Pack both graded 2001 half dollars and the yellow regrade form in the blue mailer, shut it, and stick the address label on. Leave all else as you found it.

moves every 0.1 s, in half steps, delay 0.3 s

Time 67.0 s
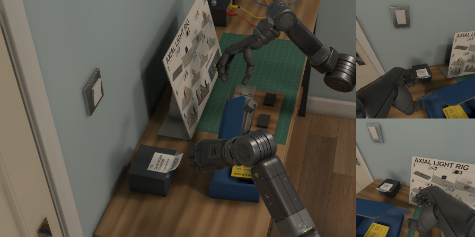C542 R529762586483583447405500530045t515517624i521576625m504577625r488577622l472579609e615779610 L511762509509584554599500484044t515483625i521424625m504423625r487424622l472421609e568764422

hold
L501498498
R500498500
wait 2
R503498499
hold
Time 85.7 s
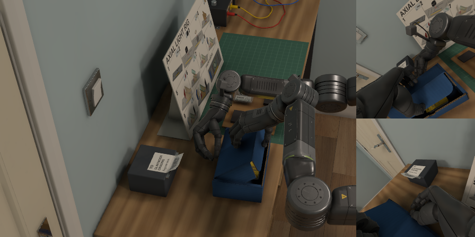C542 R512800548525555420404524486002t515540624i521556625m504556625r487557622l472559609e601779586 L538784543492600501597508478055t515490624i521420625m504421625r488420621l473418609e561751458

L507526497501500506500
Rt500495501 L509524496502500504500
Rt500495501 L512522496
L512520496
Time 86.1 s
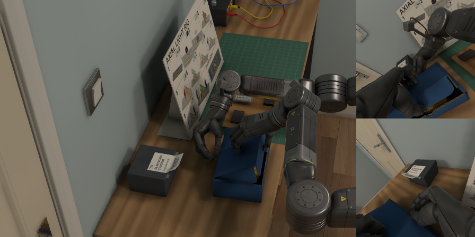C542 R512800548525555420404524486002t515540623i521556625m504556625r487557622l472559609e601778585 L538788543488599502597512479056t515492625i521422625m504419625r488425621l473424609e561754458

Rt500495502 L509514496
Rt500495502 L509512496t500488499
Rt500495502 Lt500486499i499505500m500506500
Rt500494501 L504508498499502497500
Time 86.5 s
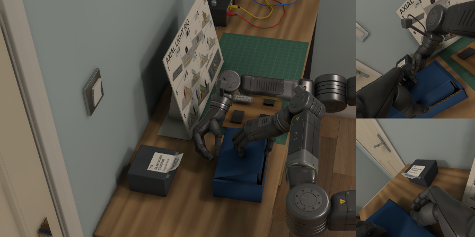C542 R512800548525555420404524486002t515539624i521556625m504556625r487557622l472559609e601778585 L540790542486599503597515479057t515491625i521421625m504418625r488425621l473424609e561756457

Lt501484498i500507499m500508499
hold
L501506498499500497500
Rt499493502
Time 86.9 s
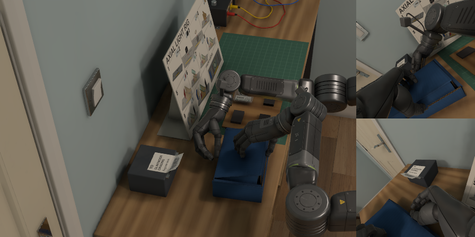C542 R512800548525555420404524486002t515539624i521556625m504556625r487557622l472559609e601778586 L541791542485599503597515479057t515490625i521420626m503417625r488425621l473424609e561756457

hold
L504504498
L504504498499500494500t500487499i500505500m500506500r500499500l500498501
L504504498498500492500t500495500i499500500m500502500r500494501l500493501
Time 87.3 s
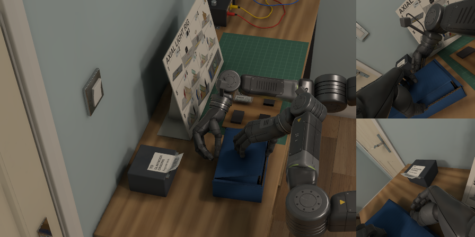C542 R512800548525555420404524486003t515539624i521556625m504556625r487557622l472559609e601778585 L540791542485599503597515479056t515490624i521420625m504417625r488425621l473424609e561756457

L505506496497502486500t500501500i500495500m500498500r500490500l501492501e500496500
L508506495496502483500t500502500i500494500m500497500r500490500l500491499
R500496500 L507506497495500478500t500503500i500494500
R495492504 L507506497494500475500i500497500
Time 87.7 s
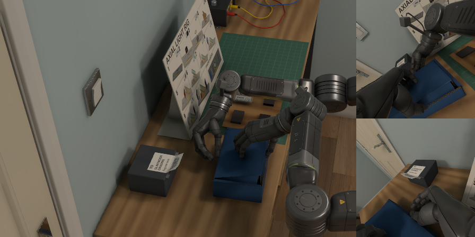C542 R512800548525555420404524486003t515538624i521556625m504556625r487557622l472559609e601778586 L541791542489599502597512478058t515490624i521419625m504416625r488420622l473417610e561755457

R491484506503498502500 L504508498494502475500t500501500i500499500m500499501
R487476509506496506500t500499500 L501510498496502476500i500501500
R490468508511490509500t501504499 L501510498495500478500m500501501
R496464507516486512500t501505498 L501510498497500479500m500502501
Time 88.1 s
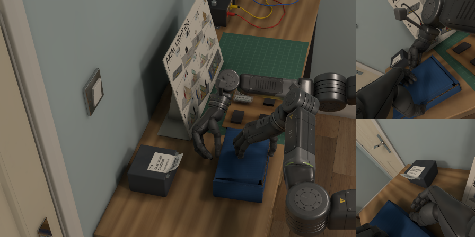C542 R511799549525556421404524486009t514533626i521556625m504556625r487557622l472559609e599775585 L542792542503600499598497478065t515493624i521413625m504412625r488414622l472412609e561755458

R506462506520482517500 L503508499498500485500
R515466507523480519500 L504508498498502489500m500503501
R520468510523478519500t500501500
R523472512525476521500 Lm500504501
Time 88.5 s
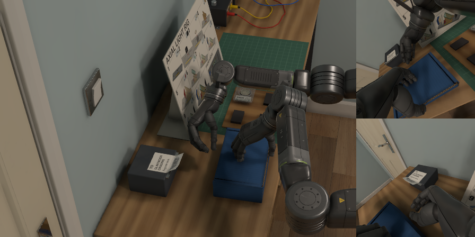C542 R509793551527565429404517479004t515537624i521556625m504556625r487557622l472559609e597767584 L542792542516599497596484479064t515493624i521414625m504412625r488414622l472412609e561756460

R527478513523476519500 L508504498500500500500
R531480515523476519500 L508496498501500506500
R533484516523478519500 L502480497503500514500m499503501
R533482516522478521500 L493462496507502523500
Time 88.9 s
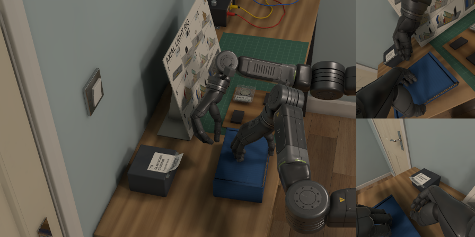C542 R513788554527580446406508466003t515538624i521556625m504556625r487557622l472559609e598767587 L542792541517599496596483478064t515493624i521414625m504414625r488414622l472412609e561756460

R534484514522478521500 L477460492508502529500m500499499
R534484514523476519500 L458468488509502534500e498484470
R532488513523478519500e514502530 L443480485508502536500m500498499e498490466
R532488513523478519500 L434486484510502537500
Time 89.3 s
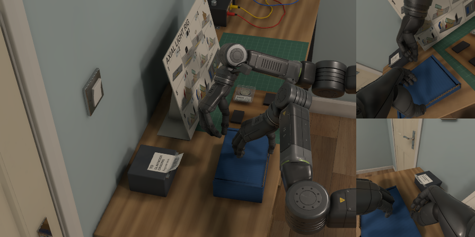C542 R519786558521591464412502452003t515538624i521556625m504556625r487557622l472559609e601771593 L540787541502600499597498477062t515493624i521414625m504416626r488414622l472412609e561753457

R531488515521478518500 L433490483510502537500
R529488514521480516500 L432492480511502538500
R522490510516484512500 L432494480511504538500
R517492506511490509500 L431498482510504537500
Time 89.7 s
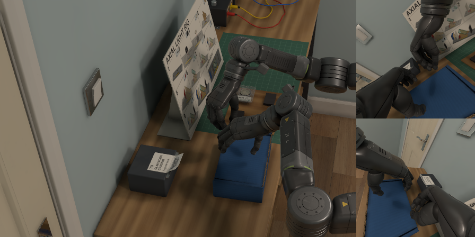C542 R525784562513598482421499439003t515538624i521556625m504556625r487557622l472559609e605772599 L526784538477597506594523477063t515493624i521414625m504414625r488414622l472412609e560753450

R510496504506494506500 L431502482509502539500e504518472
L430504479509502539500
L435510480510502537500
L440516478509502534500
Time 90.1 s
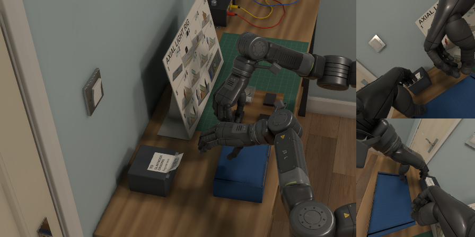C542 R528783564506599492426499433003t515538624i521556625m504556625r487557622l472559609e607772602 L510783535453587513584549477063t515493624i521414625m504414625r488414622l472412609e561756444

L454516483508502529500
L468512487506502520500
L484506495504500512500
hold
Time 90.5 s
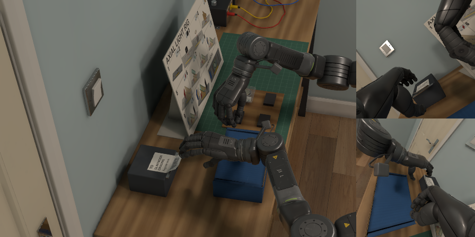C542 R528783564506599492426499433003t515538624i521556625m504556625r487557622l472559609e606772602 L497786531434573519570568479063t515493624i521414625m504414625r488414622l472412609e563763439

R503498499
hold
hold
L492506502t500496500i500505500m500504500r500504500l500505500
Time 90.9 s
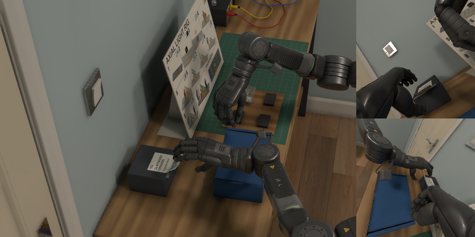C542 R528783564506599492426499433003t515538624i521556625m504556625r487557622l472559609e606772602 L495787531431569520566572481063t515493624i521414625m504414625r488414622l472412609e563765439

L483516504t500490500i500510500m500509500r500510500l500511500e499502513
L472522506t500488500i500512500m500512500r500512500l500513500
L469520508t500489500i500512500m500512500r500512500l500513500
L473512509t500490500i500512500m500512500r500512500l500513500
L482502505t500490500i500511500m500511500r500511500l500505500
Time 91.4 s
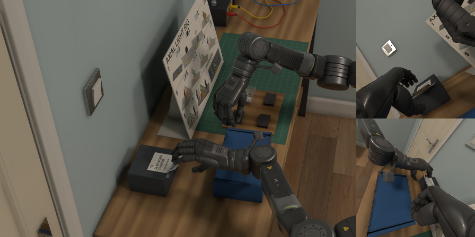C542 R528783564506599492426499433003t515538624i521556625m504556625r487557622l472559609e607772602 L491790532431569520566572481046t515484624i521423625m504422625r488422622l472423609e563766441

L492494502t500490500i500505500m500505500r500505500l500505500
Lt500496500i500503500m500504500r500504500
Li499500500m501500500
L503498499t500497499i500503500m500502500
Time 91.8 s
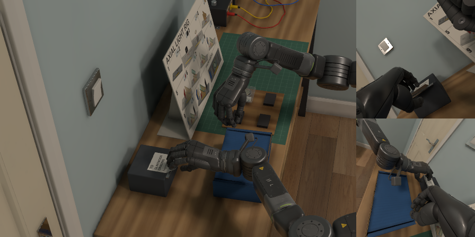C542 R528783564506599492426499433003t515538624i521556625m504556625r487557622l472559609e607772602 L487792533431569520567572481021t515472625i521436625m504436625r488435622l472433609e563767444

Lt500498500i500501500m500501500
Lt500495500i500505500m500505500r500505500l500505500
Li500505500m500505500
Lt500495500i500505500m500505500r500505500l501505500
Lt500495500i500505500m500505500r500505500l501505500
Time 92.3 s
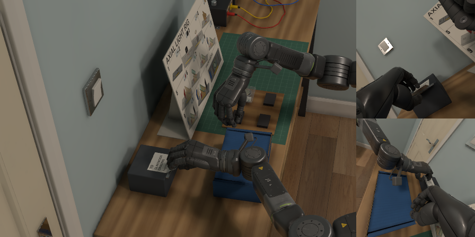C542 R528783564506599492426499433003t515538624i521556625m504556625r487557622l472559609e607772602 L487791533431569520567572481015t515468624i521439625m504438625r488438622l472437609e563767444

Lt500495500i500505500m500505500r500505500l500505500
Lt500495500i500506500m500505500r500505500l500505500
Lt500495500m500505500r500504500
Lt500498499i500502499m500501499r500505500l500504500
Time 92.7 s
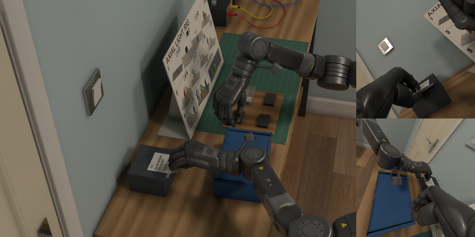C542 R528783564506599492426499433003t515538624i521556625m504556625r487557622l472559609e607772602 L487791533431569520567572481002t515462625i521445626m504445625r488445622l473444609e563767444

Lt500494498i500504498m500501499r500505500l500504500
Lt500492497r500502499
Lt500490497i499504499m500502500r500502499l500503500
Lm500502499
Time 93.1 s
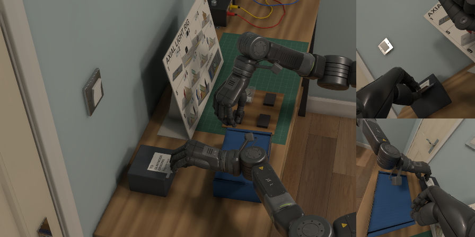C542 R528783564506599492426499433003t515538624i521556625m504556625r487557622l472559609e607772602 L487791533431569520566572481000t515462625i521448626m504447625r488450623l472449609e563767444

hold
Lt501492497
hold
Lr501503499
L504494498
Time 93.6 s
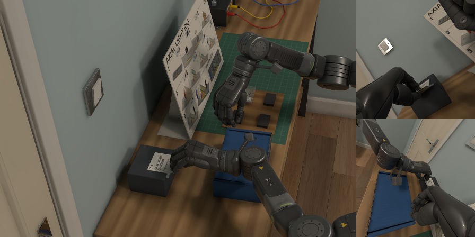C542 R528783564506599492426499433003t515538624i521556625m504556625r487557622l472559609e607772602 L487791533431569520566572481000t515461625i520448626m504448625r487449622l472451609e563767444

L507490497
L512482496
L518474495
L520462494
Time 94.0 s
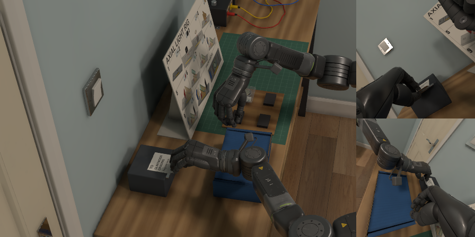C542 R528783564506599492426499433003t515538624i521556625m504556625r487557622l472559609e607772602 L487791533431569520566572481000t515461624i520448626m504448625r488451622l472452609e563766443

L520454494e496474488
L525442494e496466488
L533438497e498466489
L553442503e499476494
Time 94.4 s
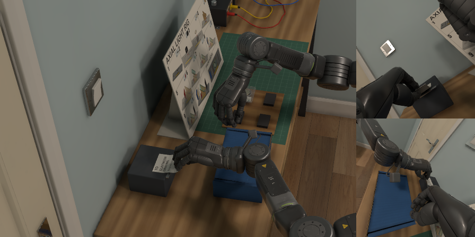C542 R528783564506599492426499433003t515538624i521556625m504556625r487557622l472559609e606772602 L490786532431569520566572481000t515460624i520448626m504448625r488452622l472452609e562763441

L573460511500498500500e498486503
L595482518t500494498i500505498m500502499e497500512
L608492524501496503500e497506524
L614500525501496503500e496512536
